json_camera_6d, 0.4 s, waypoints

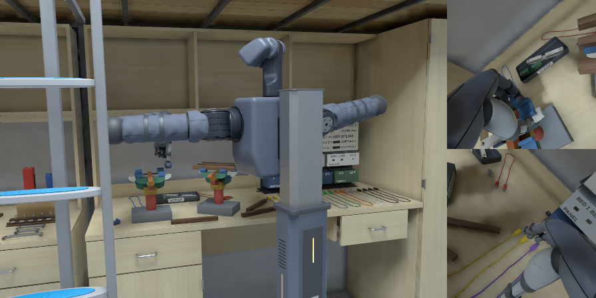R 322 114 1781, -8 99 -14, -67 5 74, 96, tips 15 -12 123, 21 106 124, 4 106 125, -13 107 122, -28 104 102. L -244 63 1592, 2 99 12, 24 11 -96, 15, tips 15 -26 124, 15 -67 125, 6 -44 69, -10 -41 61, -21 -40 55. Base. Camera 478, -2 -99 -11
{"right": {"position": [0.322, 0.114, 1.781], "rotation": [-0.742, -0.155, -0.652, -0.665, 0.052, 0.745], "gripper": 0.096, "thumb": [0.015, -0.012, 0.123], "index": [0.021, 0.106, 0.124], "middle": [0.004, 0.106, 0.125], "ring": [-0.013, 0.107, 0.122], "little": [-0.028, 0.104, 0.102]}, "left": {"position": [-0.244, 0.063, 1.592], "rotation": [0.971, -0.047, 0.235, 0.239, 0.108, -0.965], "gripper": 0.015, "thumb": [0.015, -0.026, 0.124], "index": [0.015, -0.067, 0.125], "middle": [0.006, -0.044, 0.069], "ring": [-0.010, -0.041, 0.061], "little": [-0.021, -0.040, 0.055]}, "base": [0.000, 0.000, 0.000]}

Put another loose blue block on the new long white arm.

{"right": {"position": [0.322, 0.114, 1.781], "rotation": [-0.742, -0.156, -0.652, -0.665, 0.052, 0.745], "gripper": 0.096, "thumb": [0.015, -0.012, 0.123], "index": [0.021, 0.106, 0.124], "middle": [0.004, 0.106, 0.125], "ring": [-0.013, 0.107, 0.122], "little": [-0.028, 0.104, 0.102]}, "left": {"position": [-0.244, 0.069, 1.593], "rotation": [0.971, -0.047, 0.233, 0.237, 0.109, -0.965], "gripper": 0.000, "thumb": [0.015, -0.031, 0.123], "index": [0.016, -0.063, 0.124], "middle": [0.006, -0.044, 0.069], "ring": [-0.010, -0.042, 0.061], "little": [-0.021, -0.040, 0.054]}, "base": [0.000, 0.000, 0.000]}
